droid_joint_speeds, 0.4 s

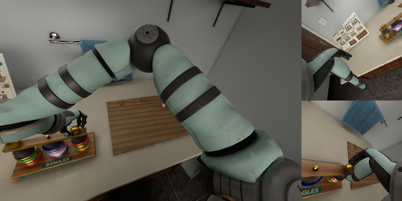R joints 125 28 -103 97 -128 111 -73, 507 -21 135, 0 0 -100, 62 -79 0, 31, tips 12 17 104, 18 61 105, 3 61 105. L joints -25 84 80 131 134 -111 69, 337 401 305, 0 0 -100, -100 0 0, 81, tips 13 10 103, 18 -89 104, 3 -90 105. Torso joints 160. Base. Head -37 31. Camera 189 -51 520, 55 -51 -66, -58 -80 14

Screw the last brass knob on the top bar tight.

[0.00, 0.00, 0.00, 0.00, 0.00, 0.00, -0.01, 0.73, 0.001, 0.012, 0.000, 0.000, -0.010, 0.000, 0.000, -0.012, 0.000, 0.00, 0.00, 0.00, 0.00, 0.00, 0.00, 0.00, 0.00, 0.000, 0.000, 0.000, 0.000, 0.000, 0.000, 0.000, 0.000, 0.000, 0.000, 0.000, 0.000, 0.000, 0.00, 0.00]
